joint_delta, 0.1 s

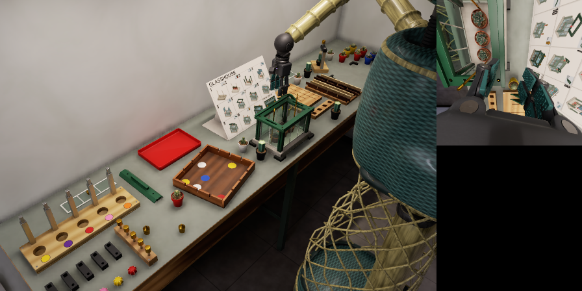R joints 117 30 51 115 -78 -59 -1, 647 -65 223, 1 0 -100, 97 -24 1, 50. Torso joints 806. Base. Camera -306 1243 1134, 57 -54 -62, -69 -72 0

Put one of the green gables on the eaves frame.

R508523484492505500554500 B500500500
